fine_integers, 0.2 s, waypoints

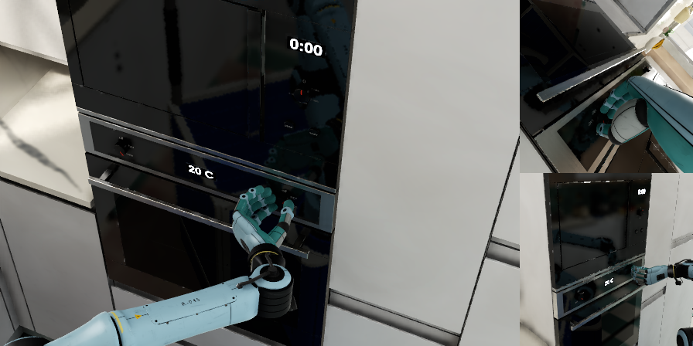R 490 236 1097, 77 63 2, -59 73 -36, 19, tips 17 37 147, 25 75 148, 5 72 147, -15 74 145, -33 76 130. Camera 25 -856 2391, 25 66 -71, 93 -36 0
48966,23618,109651,-7805,13429,2540,1909,1700,3682,14723,2507,7496,14825,486,7247,14707,-1479,7366,14486,-3282,7592,13016

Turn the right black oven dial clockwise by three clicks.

48951,23791,109679,-3975,15896,6919,660,1950,4371,14578,2458,7544,14825,487,7607,14815,-1481,7411,14490,-3275,7564,13018
